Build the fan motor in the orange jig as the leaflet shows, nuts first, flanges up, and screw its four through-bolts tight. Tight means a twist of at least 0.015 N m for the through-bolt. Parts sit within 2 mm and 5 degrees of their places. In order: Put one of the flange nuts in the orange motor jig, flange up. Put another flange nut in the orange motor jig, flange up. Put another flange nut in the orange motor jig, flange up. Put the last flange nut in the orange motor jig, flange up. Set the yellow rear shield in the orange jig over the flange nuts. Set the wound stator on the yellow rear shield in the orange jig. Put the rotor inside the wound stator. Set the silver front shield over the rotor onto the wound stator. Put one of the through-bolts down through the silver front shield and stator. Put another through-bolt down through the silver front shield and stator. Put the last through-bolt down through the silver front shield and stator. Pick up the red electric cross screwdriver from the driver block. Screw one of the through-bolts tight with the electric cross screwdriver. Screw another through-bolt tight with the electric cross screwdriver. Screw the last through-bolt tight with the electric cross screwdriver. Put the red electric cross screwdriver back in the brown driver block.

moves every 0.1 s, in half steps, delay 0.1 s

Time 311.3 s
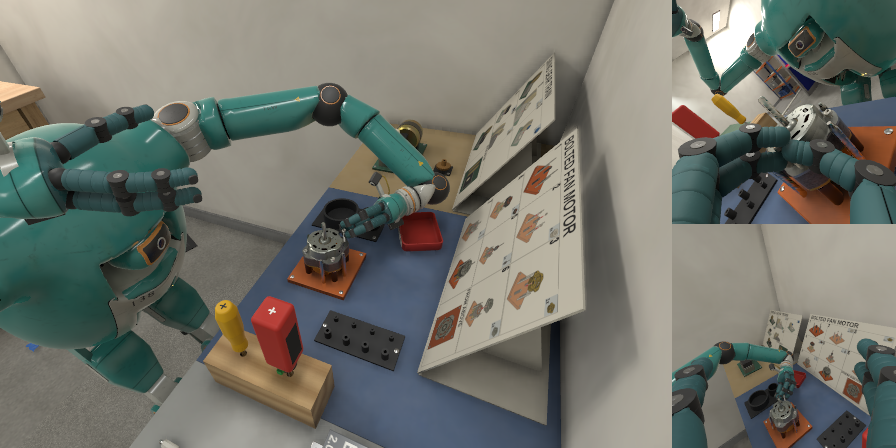C541 R451544334581509558556515419126t500425646i512574647m488574647e387582242 L496624385413507452470571564000t500507629i512497629m488496630e492583447

hold
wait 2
L500502500
L500504500
hold
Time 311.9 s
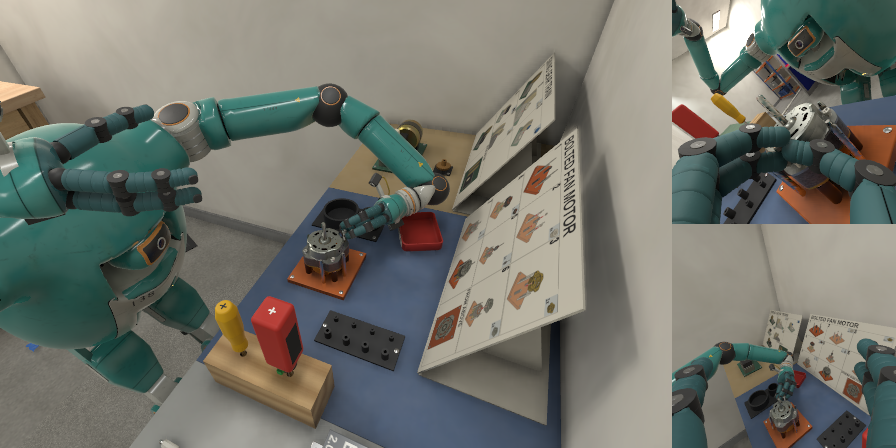C541 R451544334581509558556515419126t500425646i512574647m488574647e387582242 L496624385413507452470571564000t500507629i512497629m488496630e492584447

hold
hold
Lt500499500
Lt500501500m500501500
Lt500502500i500498500m500498500
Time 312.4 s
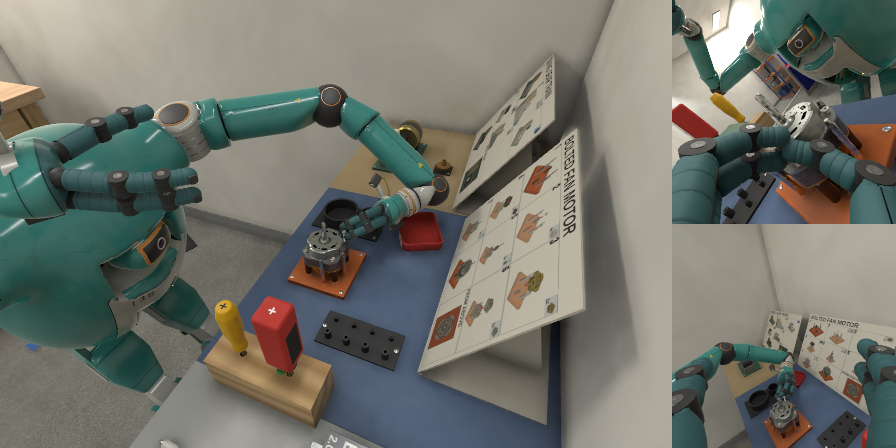C541 R451544334581509558556515419126t500425646i512574647m488574647e387582242 L496624385413507452470571564000t500507629i512497629m488496630e492584447

Lt500503500i500497500m500497500
Lt500504500i500495500m500495500
Lt500507500i500491500m500491500
Li500492501
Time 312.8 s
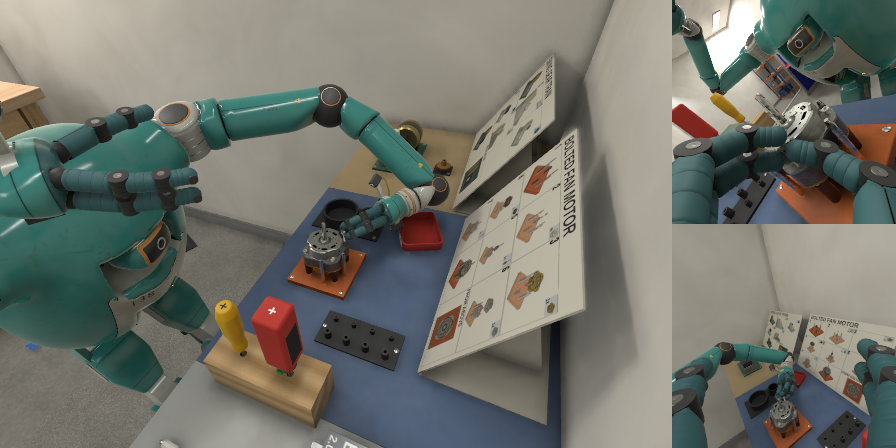C541 R451544334581509558556515419126t500425646i512574647m488574647e387582242 L496624385413507452470571564004t500512629i512492629m488491630e492584447

Lt500504501i500493501
Lm500497501
hold
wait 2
R494500487 L505498503
